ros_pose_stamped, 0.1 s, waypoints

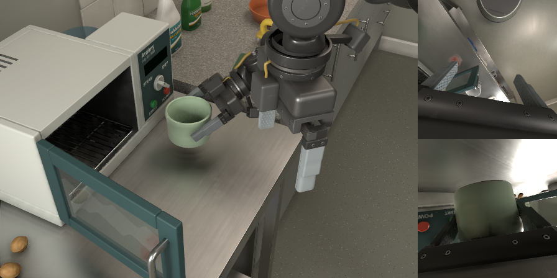R 472 -480 89, 87 7 -48, -9 100 0, 104. L 455 -44 374, 0 0 -100, 0 100 0, 110. Camera 675 359 779, -22 -72 -65, -96 29 0
right_pose: {position: {x: 0.4717, y: -0.4805, z: 0.0886}, orientation: {x: -0.037, y: 0.861, z: 0.022, w: 0.507}}
right_gripper: {position: 0.1037}
left_pose: {position: {x: 0.4549, y: -0.0439, z: 0.3741}, orientation: {x: 0.000, y: -1.000, z: -0.001, w: 0.000}}
left_gripper: {position: 0.1100}

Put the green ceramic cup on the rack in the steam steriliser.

right_pose: {position: {x: 0.5141, y: -0.4569, z: 0.1022}, orientation: {x: 0.008, y: 0.859, z: -0.006, w: 0.511}}
right_gripper: {position: 0.0880}
left_pose: {position: {x: 0.4552, y: -0.0431, z: 0.3741}, orientation: {x: 0.000, y: -1.000, z: 0.000, w: 0.000}}
